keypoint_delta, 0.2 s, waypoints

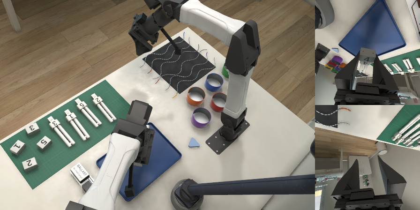R 40 807 754, -58 81 5, -17 -7 -98, 54. L 41 859 336, 17 94 28, -97 12 21, 39. Camera 965, 11 84 53, 99 -12 0

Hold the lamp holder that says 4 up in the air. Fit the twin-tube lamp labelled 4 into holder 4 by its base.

R501499500500501500500501500 L498518488495499491474509487
